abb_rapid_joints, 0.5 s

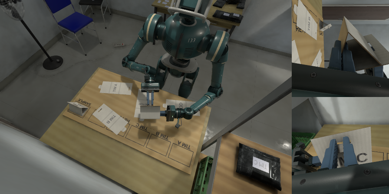R joints 28 27 -47 127 -3 -60 42, 496 -31 267, 88 41 -26, 42 -91 -1, 12. L joints 17 21 -27 94 103 -39 3, 513 13 186, 42 -91 -1, -21 -10 97, 1. Torso joints 454. Base. Camera 902 132 1050, -47 -22 -85, -42 91 0
T_ROB_R: MoveAbsJ [27.5,26.5,-47.2,127.4,-2.9,-60.1,41.9], vmax, fine, tool0;
T_ROB_R: g_MoveTo 12.4;
T_ROB_L: MoveAbsJ [17.4,20.5,-27.1,93.7,103.1,-39.0,2.9], vmax, fine, tool0;
T_ROB_L: g_MoveTo 0.6;
Set_torso [453.7];
Set_base [0.0,0.0,0.0];

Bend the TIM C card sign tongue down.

T_ROB_R: MoveAbsJ [27.3,26.6,-48.6,124.7,-4.3,-57.7,43.3], vmax, fine, tool0;
T_ROB_L: MoveAbsJ [17.5,20.2,-26.9,93.4,103.7,-39.2,2.4], vmax, fine, tool0;
T_ROB_L: g_MoveTo 0.0;
Set_base [0.0,0.1,0.0];
